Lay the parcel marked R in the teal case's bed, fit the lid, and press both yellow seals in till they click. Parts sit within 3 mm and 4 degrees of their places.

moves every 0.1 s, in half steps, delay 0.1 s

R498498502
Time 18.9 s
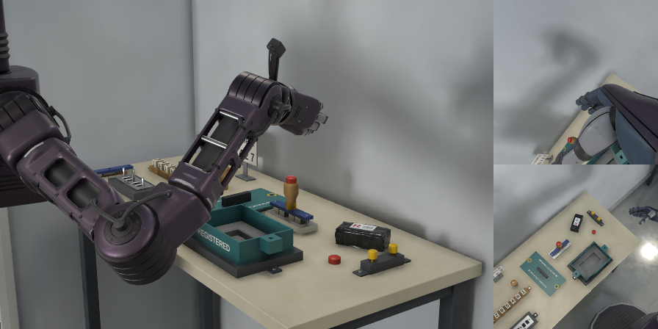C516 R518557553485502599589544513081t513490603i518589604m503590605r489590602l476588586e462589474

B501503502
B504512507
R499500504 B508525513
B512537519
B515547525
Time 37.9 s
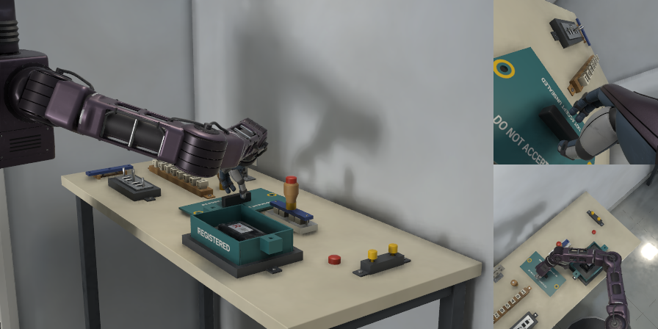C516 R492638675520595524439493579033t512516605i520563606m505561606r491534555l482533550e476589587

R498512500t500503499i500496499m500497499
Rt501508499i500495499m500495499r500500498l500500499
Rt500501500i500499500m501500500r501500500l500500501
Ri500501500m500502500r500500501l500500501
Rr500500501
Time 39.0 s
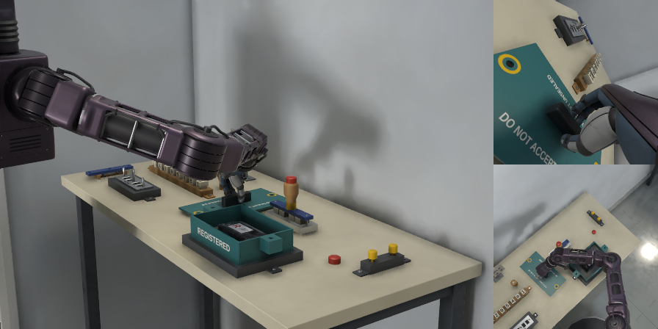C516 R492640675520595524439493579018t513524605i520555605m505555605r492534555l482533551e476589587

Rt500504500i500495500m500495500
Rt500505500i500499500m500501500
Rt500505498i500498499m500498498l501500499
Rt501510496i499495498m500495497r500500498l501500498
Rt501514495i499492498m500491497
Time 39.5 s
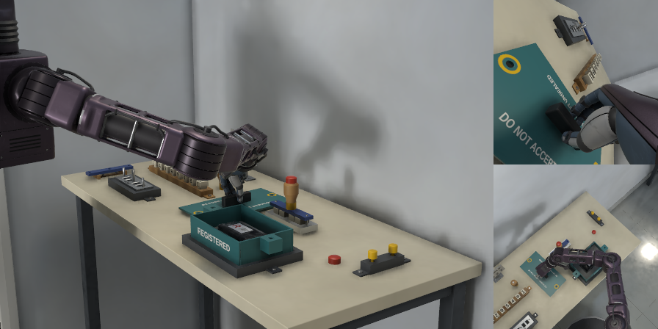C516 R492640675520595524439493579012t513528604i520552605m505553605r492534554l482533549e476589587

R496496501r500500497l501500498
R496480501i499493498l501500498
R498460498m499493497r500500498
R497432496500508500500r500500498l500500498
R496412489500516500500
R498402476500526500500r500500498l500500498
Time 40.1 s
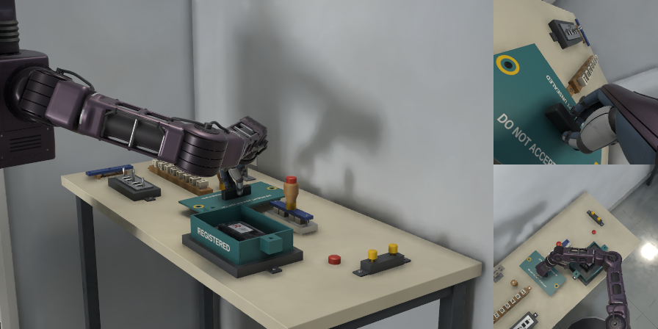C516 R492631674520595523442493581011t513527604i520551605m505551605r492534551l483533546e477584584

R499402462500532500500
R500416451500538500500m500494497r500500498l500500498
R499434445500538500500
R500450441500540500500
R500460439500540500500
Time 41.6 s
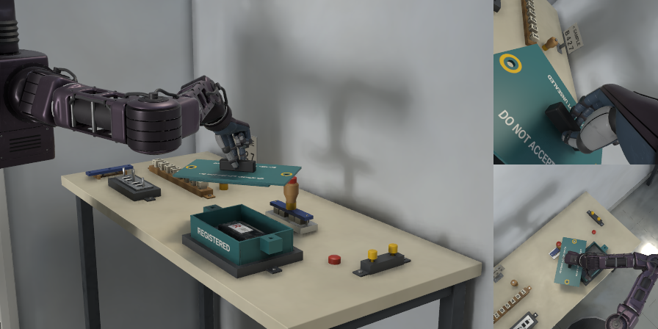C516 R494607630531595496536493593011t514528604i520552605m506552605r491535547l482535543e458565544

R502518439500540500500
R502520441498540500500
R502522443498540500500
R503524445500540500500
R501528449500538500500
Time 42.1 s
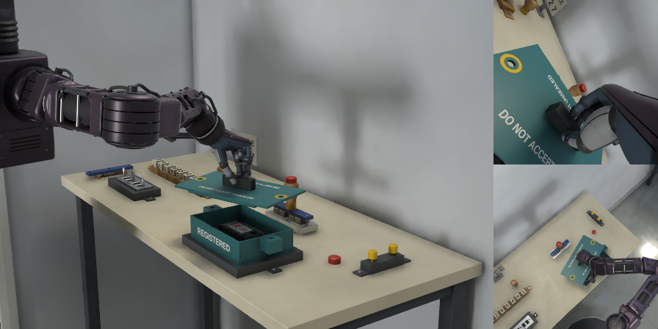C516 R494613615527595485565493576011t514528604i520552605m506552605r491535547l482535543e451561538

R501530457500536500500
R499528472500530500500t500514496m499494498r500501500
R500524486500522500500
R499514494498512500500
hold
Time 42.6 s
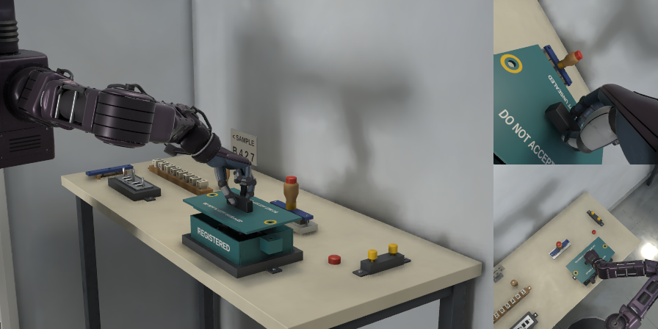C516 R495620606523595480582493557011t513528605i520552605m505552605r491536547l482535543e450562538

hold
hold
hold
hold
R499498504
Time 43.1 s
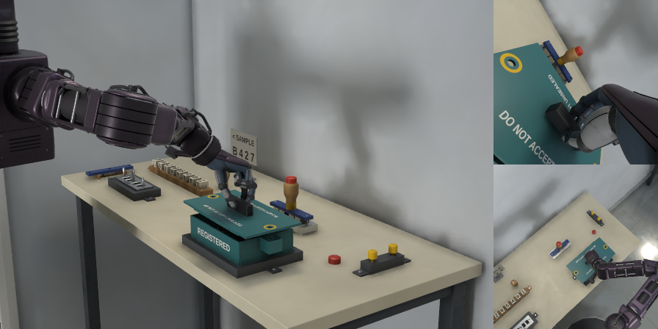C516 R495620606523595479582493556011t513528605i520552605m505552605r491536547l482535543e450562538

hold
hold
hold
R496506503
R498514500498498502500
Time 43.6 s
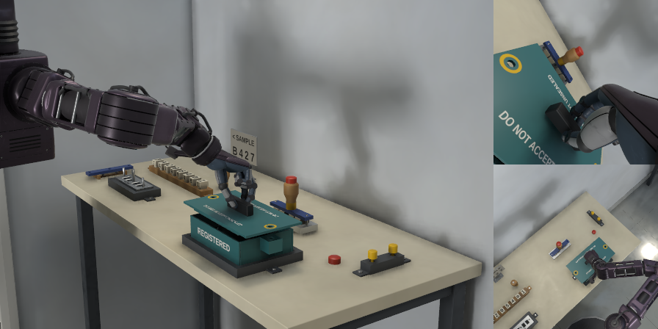C516 R495620606523595479582493556011t513528605i520552605m505552605r491536547l482535543e451562538

R498518500
R498516500
R498512502498500500500t500514495
R498508502
R498504502
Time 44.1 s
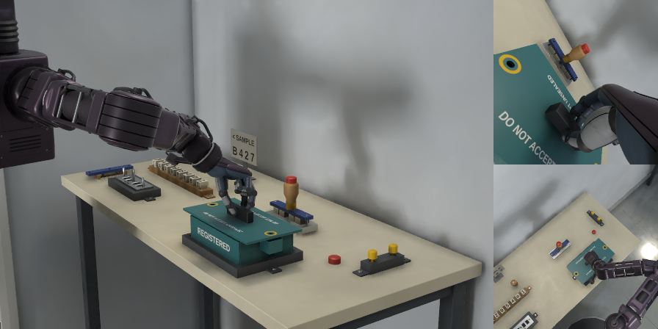C516 R495625606522595478582495557011t513528605i520552605m505552605r491536547l482535543e452563539

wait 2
Rt500507498i499496499m500497499
Rt501500500i500500501m500499500
R498498500t500498500i500502500m500502500
R498494500t500496500i500504500m500504500
R498478500t500492499i500508499m500508499r500500501l500500501
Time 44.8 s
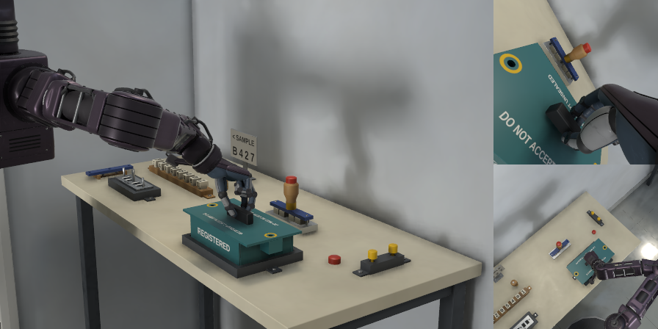C516 R494625606522595478582495557016t513525605i520554606m505554606r491536547l482535543e452563539

R504462499t500493500r500500503l500499503
R529454491500502498500t500496500i500503500m500504500r500499503l500499502
R556456482501504496500r500498505l501499504
R580470472501506496500m500499500l500500503
R597484465501506496500r500500503
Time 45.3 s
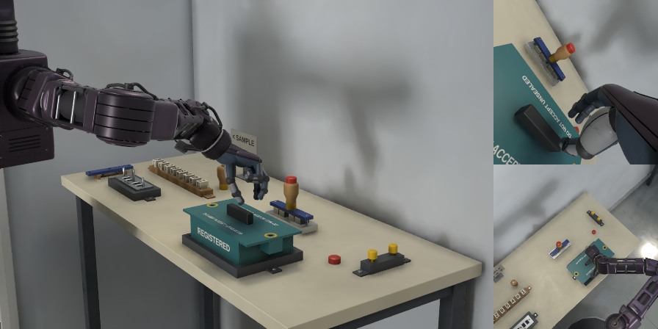C516 R504615603523595478583493555028t513519604i520560606m505560605r491534553l482534547e450561538

R605496462499506496500r500500502l500500501
R605502462499506496500r500500502l501500501
R603506464499506494500
R603510464501504494500
R603516462501504494500l500499501
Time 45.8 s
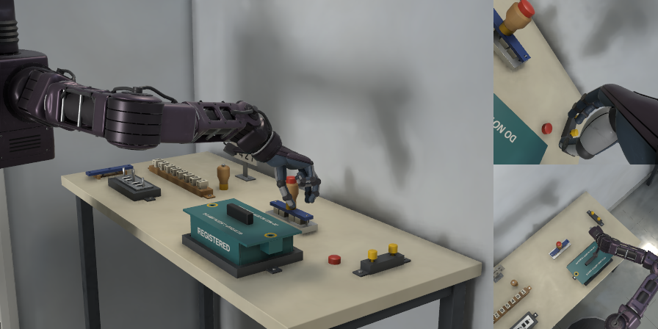C516 R530616592524594477585491551028t513519604i520560606m505559605r491534555l482534549e455564542

R603520462501506496500
R601524464499506496500
R597528465499506494500e545526549
R580536472499506494500
R561538479499504494500
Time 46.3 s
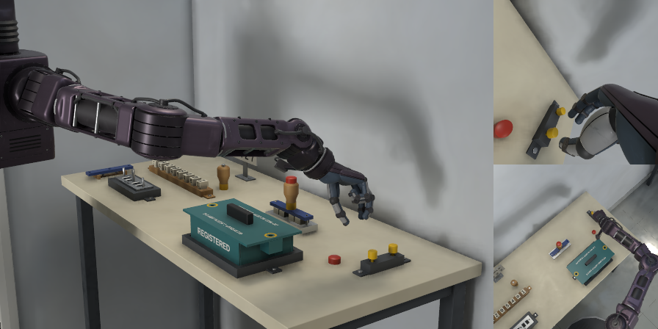C516 R554622583526594476587488547028t513519604i520560606m505559605r491534555l482533550e464570552

R531528489
R511512496
hold
hold
R496520501
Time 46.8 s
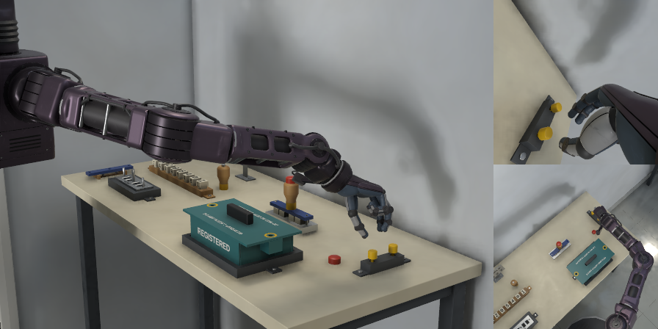C516 R559626581527593476588487546028t513519604i520560606m505559605r491534555l482533550e467573555

R496542501
R498550500
R498542502
R498530502
R496520503
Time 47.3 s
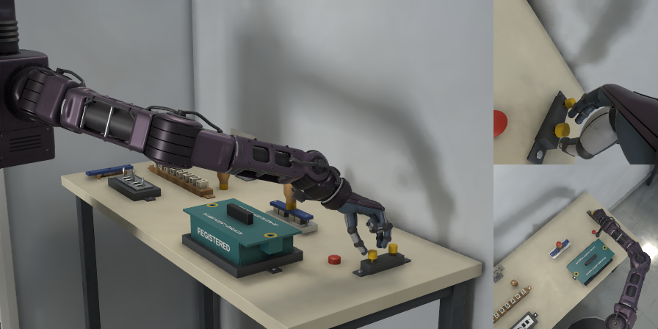C516 R559636581527593475588487546028t513519604i520560606m505559605r491534555l482533550e468576558

R496510501
hold
hold
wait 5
Rt500505500i500494500m500496500
hold
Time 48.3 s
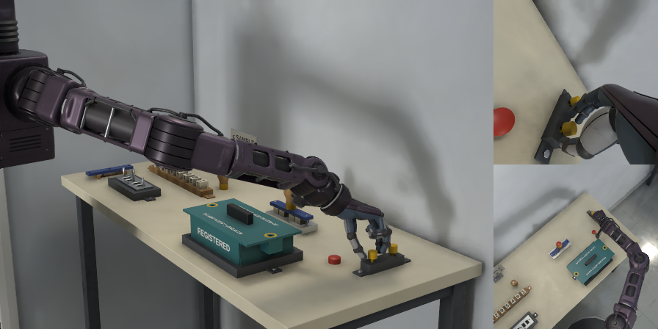C516 R558637581527593475588487546026t513520604i520558606m505558605r491534555l482533550e468577558

Rt500505500i500494500m500496500
Rt500504500i500494500m500495500
Rt500504500i500494500
Rt500504500i500494500m500495500
Rt500499500i500499499m500495500
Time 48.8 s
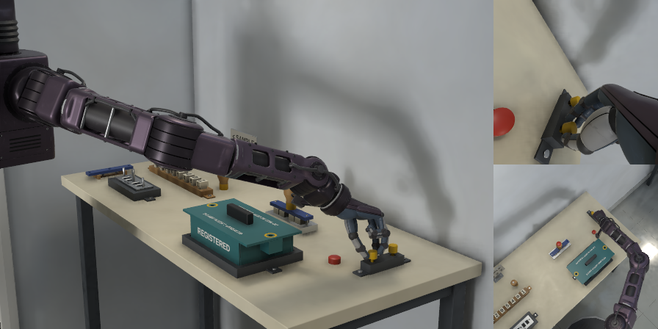C516 R558637581527593475588487546013t513525605i520550606m505552605r491534555l482533550e468577558

R498498500t500503499i499497499m501500500
Rt501508498i499495499m500499499r500500499
Rt501513496i499493498m500498498r500500497l501500498
R496488501m500496498
R496472501t501512497i498492497m500495498
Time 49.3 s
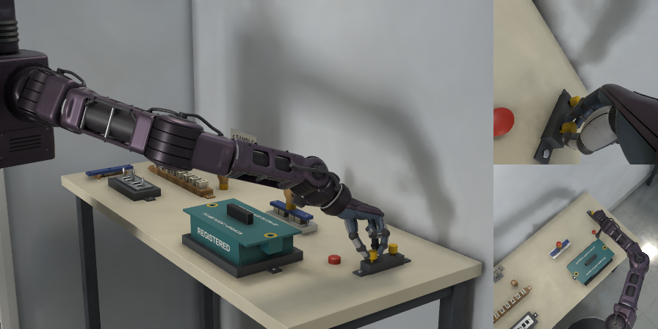C516 R558637581527593475588487546011t512526604i521549606m505551605r491534553l482533548e468576558

R492450501r500500498l501500498
R482432503500496500500r500500498
R460424501500490500500t502512496r500500498l500500498
R431428502500484500500r500500498l500500498
R407442502500480500500t502513496r500500498
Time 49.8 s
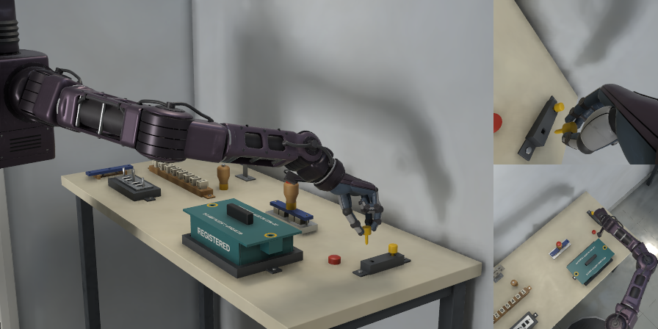C516 R552622581529593477585487551011t512526604i520549606m505551605r492534550l482533546e462569549

R393456504500478500500r500501498l500501498
R387470503500478500500
R385482504500478502500
R385492504500478502500m500495498r500501499l500501499e427464452
R389500505500478502500
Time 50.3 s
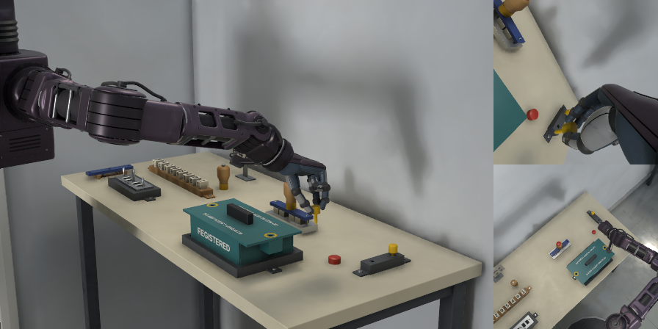C516 R525614582533593482574486566011t512526604i520549606m505551605r492535548l482534544e444558534

R403508505500480502500
R426518505500482502500
R454518504502488502500
R478512504
R492504503500498502500
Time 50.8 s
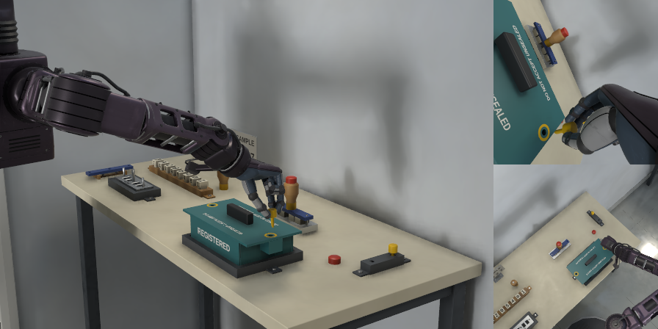C516 R509617583535593487565486574011t512526604i520549606m506551605r492535548l482535543e434554529

hold
hold
hold
Rt503513496r500501499
R502500502
R502502502
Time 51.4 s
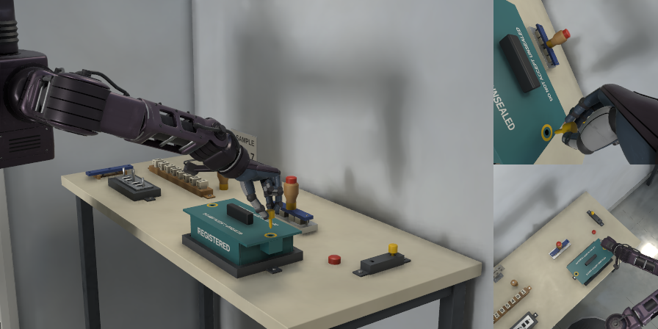C516 R509617583534593487565487575011t513526604i520549606m506551605r492536547l482535543e434554529

hold
hold
hold
R500502502500500502500
R500504502503500506500
R500508502503500508500
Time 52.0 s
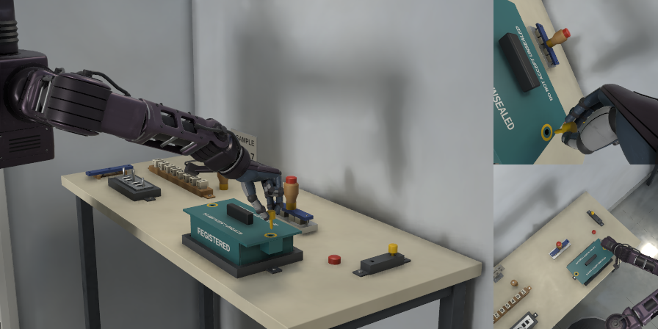C516 R510618583533593487565487575011t513526604i520549606m506551605r492536547l482535543e435554530

R501508504503500506500
R501512504501500506500
R498516502
R498520502
R498522502
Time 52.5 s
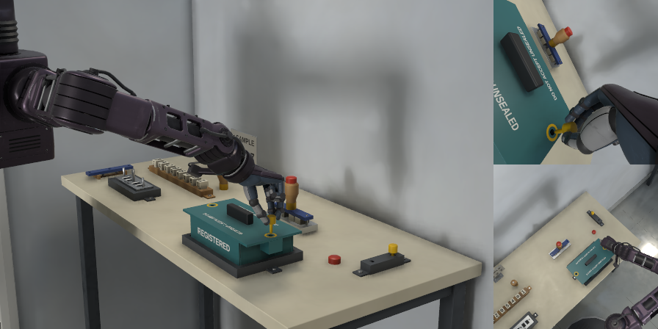C516 R510621583529595489566489574011t513526604i520549606m506551605r492536547l482535543e437554530

R498522502
R498520502
R498514502
hold
hold
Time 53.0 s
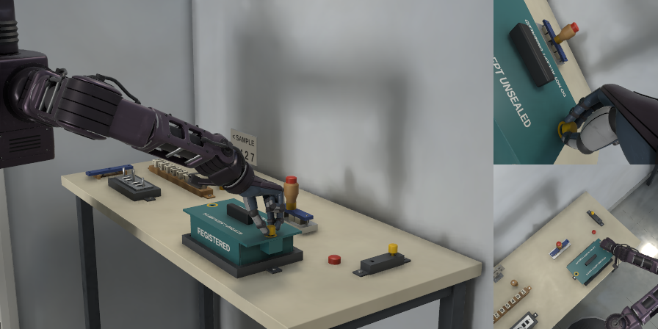C516 R510626583529595489566489574011t513526604i520549606m506551605r492536547l482535543e438556531

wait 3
R498498500t501507499i499496499m499497499
R498496500t500501500i500499500m500499500
R498494500t500498500i500502500m500502500
R500494502t500496500i500504500m501504500
R500488502t500494499i500510499m500507499r500500501l500500501
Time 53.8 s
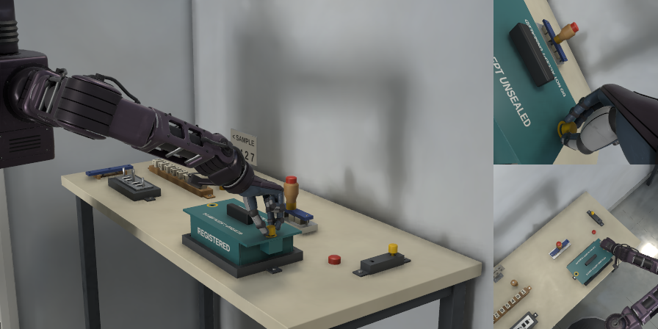C516 R510625583529595489566489574016t513524605i520552606m506553605r492536547l482535543e438555531

R498482502m500506500r500500503l501498502
R495480495t500498500i499504499m500503500r500499503l500499504
R494484487r500498505l500499503
R491494481i500499500r500499503
R490502479r499500503l500500501
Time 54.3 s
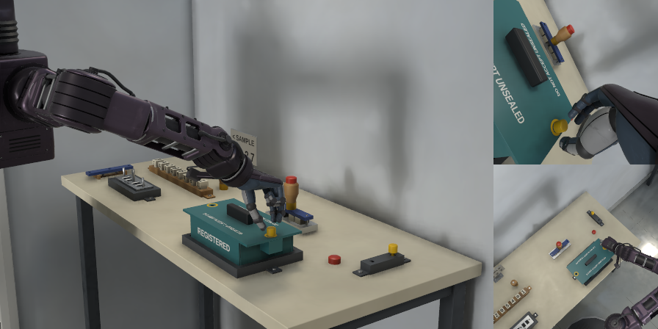C516 R509621581529595489566489574026t513520605i520559605m506558605r492534552l482533547e435552530

R494508487r500500502l500500501
R497510496r500500502l500500501
R498512502l500500501
R498512502l501500501
R500516502r500499501l501500501
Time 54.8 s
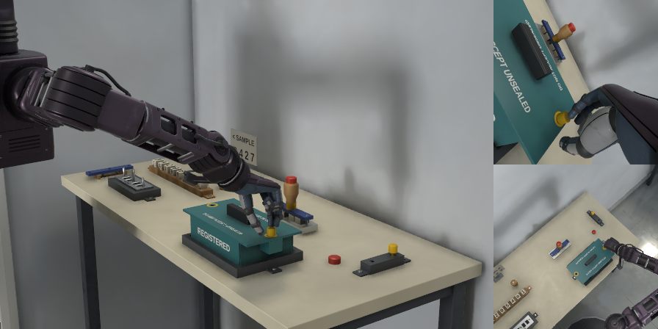C516 R508623579529595490566488574025t513520605i520558605m506558605r492535555l482533548e434552530

R500520502l500500501
R500524500l500500501
R500526500i501501501l500500501
hold
Ri502502502
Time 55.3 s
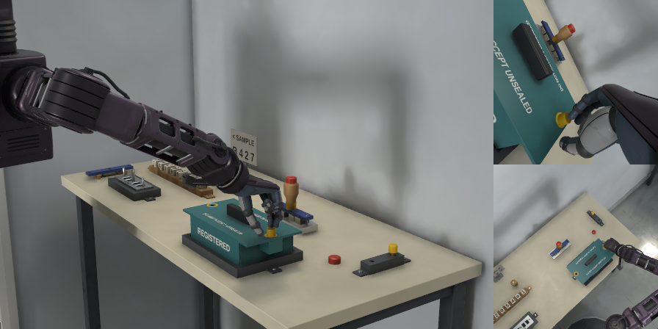C516 R508623579531595491565486574025t513520605i518557604m506558605r492534555l482533550e434553530

R502524498
hold
Ri503503502
R502514498t500499500i503505502m500502500
R502492498i504506502e498492500
R519478503495506505500i503506502
R551468513496516501500i502505501
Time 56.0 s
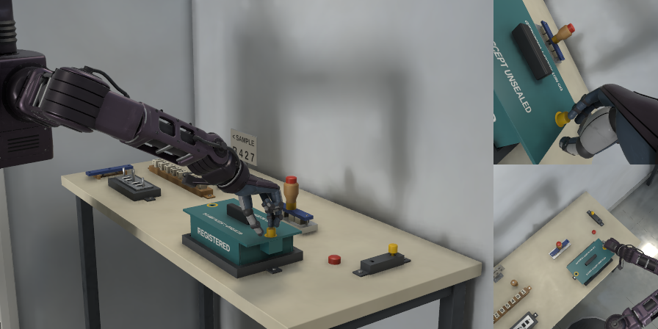C516 R508622578529595490566488574028t513519605i521560606m506560605r492534555l482533550e434552530

R581474521498526498500i499499499
R601488523497530496500i498497499
R612500523497528496500
R616506523497528496500
R616510523497528496500
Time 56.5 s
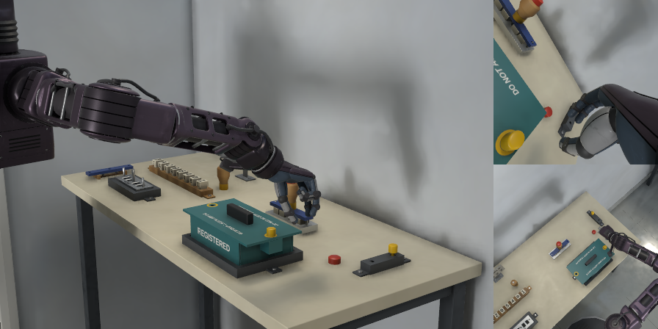C516 R530619582527595482580489559028t513519605i520560606m506560605r492534555l482533550e451562539

R614516523497528496500
R616520523495528495500
R616526523495528495500
R605536522497526494500
R591546519497526494500
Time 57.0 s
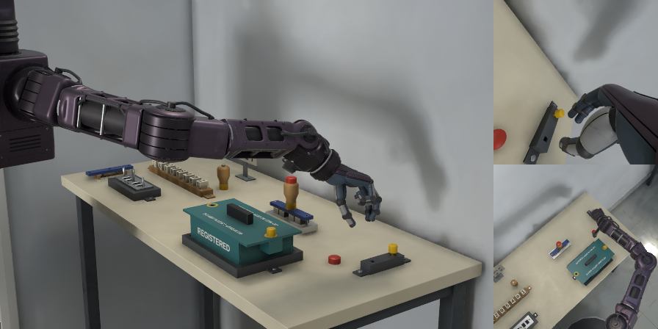C516 R559624587523594474592488538028t513519605i520560606m506560605r492534555l482533550e470575562

R563550511497522496500
R532550507
R509542503
R500530498497502496500
R498518498
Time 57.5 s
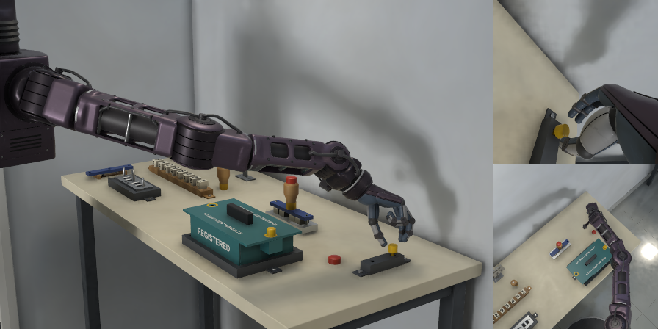C516 R570636589521593471595487527028t513519605i520560606m506560605r492534555l482533550e476582578

hold
hold
hold
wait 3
R494496501
hold
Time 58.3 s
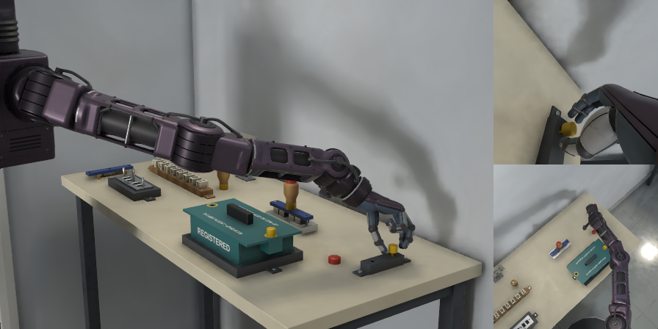C516 R570637589521593470595487527028t513519605i520560606m506560605r492534555l482533550e476583578

hold
hold
R498498500t500505500i500493500m500496501
hold
Rt500505500i500493499m500495500
Rt500504500i500493500m500494500
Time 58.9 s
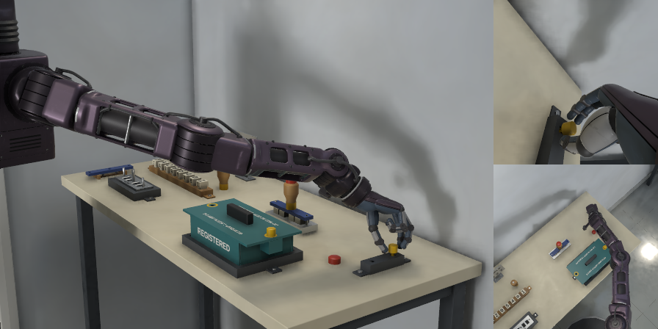C516 R570637588521593469595487527019t513523605i520554606m506557606r492534555l482533550e476583578

Rt500505500i500494500m500494500
Rt500503500i500498500m500494500
Rt500500499i499500499m500494499
Rt501506498i499495498m499498498
Rt501511497i499493498m499497498r500500498l500500499
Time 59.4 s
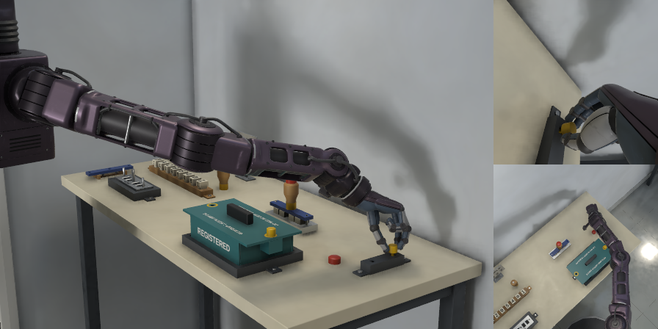C516 R570637589521593470595487527013t512524605i520550606m506550606r492534555l482533550e476583578

Rt501512497l501500498
R496496501r500500497
R496480501l501500498e501484492
R494462501500498500500i498494498m500496498r500500498l500500498
R483442505502488500500
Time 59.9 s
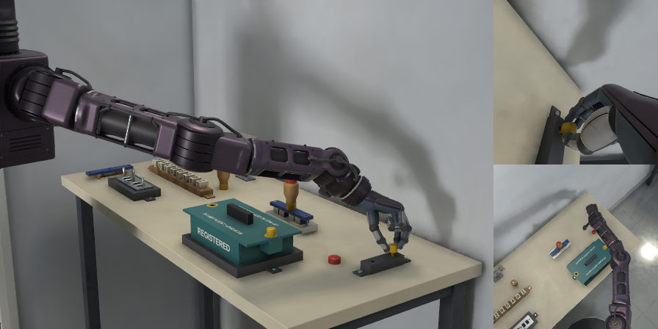C516 R570635589522593470595487527011t512526605i521549606m505550605r492534552l483533547e476580576

R466434512500476500500t501511497i498493498r500500498l500500498
R441436522500468500500t501512497r500500498
R420448532500462500500t501513496m500495498r500500498l500501498
R407460538500460502500t502514496i499492497r500500498
R401468539500458502500r500501498l500501498
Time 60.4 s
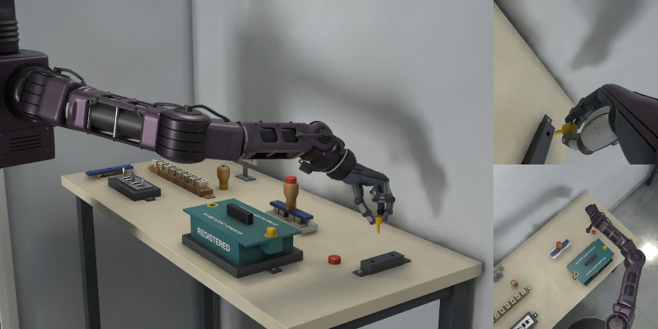C516 R558621594528593475587486548011t512526604i520549606m505550605r492533550l482534544e468572557

R398476542500458502500
R394480543500458500500l500501499
R394484545502458502500
R394488545502458502500i498493498r499501499
R394490545500460502500
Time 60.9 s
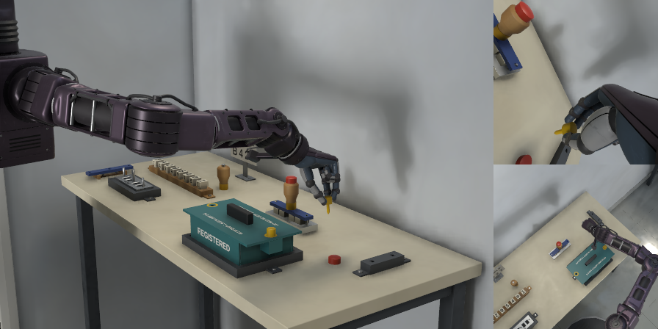C516 R534616604535593487565486575011t511526605i521548606m506550605r492534548l482535543e457566544

R392492545500460502500
R394494547500458502500
R394496547500458502500
R396498544500458500500
R398500544500458500500
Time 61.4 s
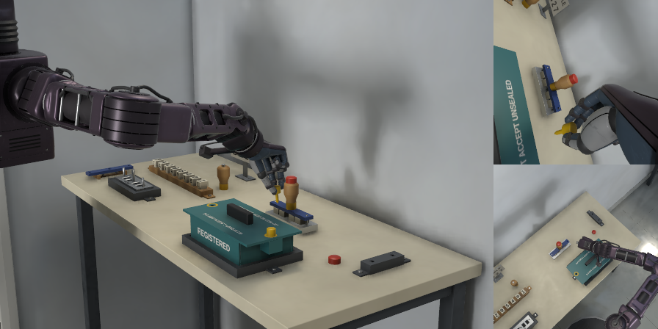C516 R508614616537593499535487593011t511526604i520549606m506550605r491535547l482535543e451561538

R400502544500458502500e490498492
R404504543500458502500e493500493
R411508540500460502500e500504500
R425510533500462502500
R446510526500470500500
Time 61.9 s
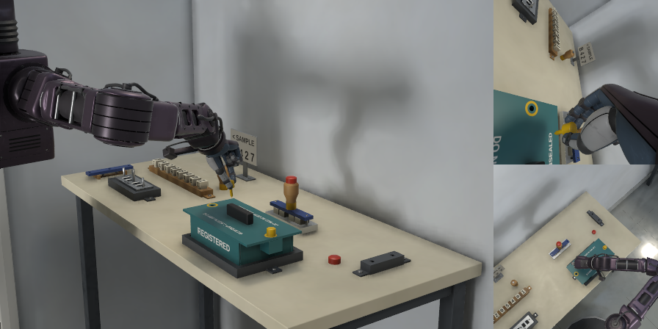C516 R485615626535593512502487599011t511526604i520549606m506550605r491535547l482535543e450561538

R468512514500478500500
R485508509502486500500t504514496i498492497r500501500
hold
hold
hold
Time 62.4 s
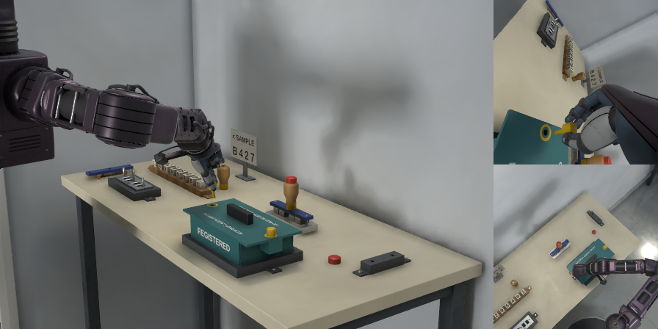C516 R479617629534593517488486598011t512526605i520549606m505550605r491536547l482535543e450562538

hold
hold
R498502502498500502500
hold
R498502502
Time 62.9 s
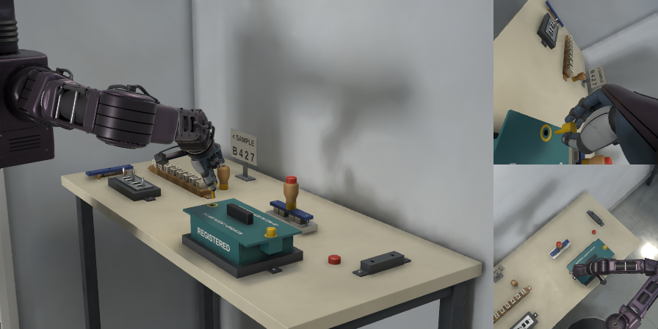C516 R479617629532593517488486598011t513526605i520549606m505550605r491536547l482535543e450562538

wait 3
R498500502498500500500t502514496
R498502502497500505500
R500504502497500507500
R501504504497500507500
R501504504497500505500
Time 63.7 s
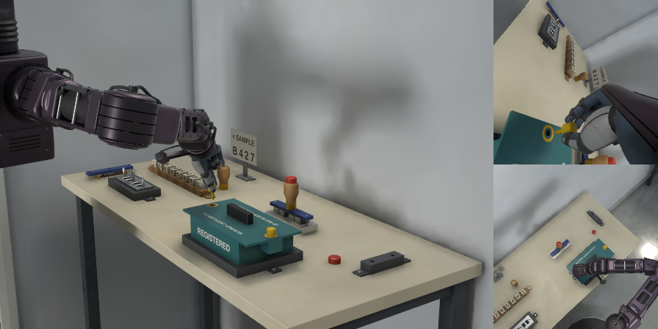C516 R479618629530594515488488599011t512526605i520549606m505550605r491536547l482535543e451562539

R498504502497500505500
R500506502497500507500
R500508502497500507500
R500512502497500505500
R498516502
